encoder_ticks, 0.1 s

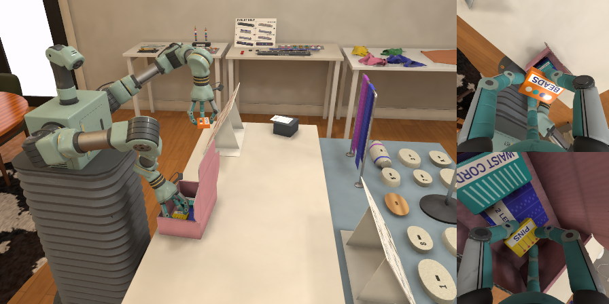R joints 106 2 -141 128 -160 78 4, 442 -57 49, 53 -1 -85, 40 -88 27, 36, tips 0 -34 146, 11 6 141, -27 17 147. L joints 121 34 -101 94 -103 118 7, 485 175 350, 0 0 -100, 98 -22 0, 45, tips 0 32 147, 19 -14 144, -31 -19 147. Torso joints 343. Base. Camera 851 -1123 942, -18 86 -48, 98 19 -2
3257,2071,448,3505,232,2930,2095,36,0,-34,146,11,6,141,-27,17,147,3429,2436,904,3122,872,3386,2126,45,0,32,147,19,-14,144,-31,-19,147,343,0,0,2048

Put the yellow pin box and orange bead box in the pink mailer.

3257,2071,448,3505,233,2929,2095,43,0,-38,146,14,8,142,-30,18,147,3429,2436,904,3122,872,3386,2126,30,0,21,143,16,-9,142,-20,-7,142,343,0,0,2048
